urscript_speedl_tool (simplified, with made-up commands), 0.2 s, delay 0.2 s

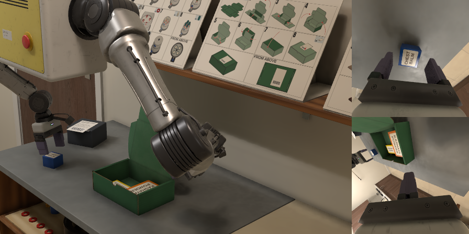R 11 679 1427, -45 77 46, 53 64 -56, 0. L -443 783 1852, 18 98 -9, -49 0 -87, 76. Base. Camera 855, 0 34 94, 100 -1 0

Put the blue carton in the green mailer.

right: speedl(in_tool([0.000, 0.000, 0.000, 0.00, 0.00, 0.00]), a=5)
right: rq_move(254)
left: speedl(in_tool([-0.013, -0.002, 0.068, 0.00, 0.00, 0.00]), a=5)
left: rq_move(84)
set_base([0.000, 0.000, 0.00])
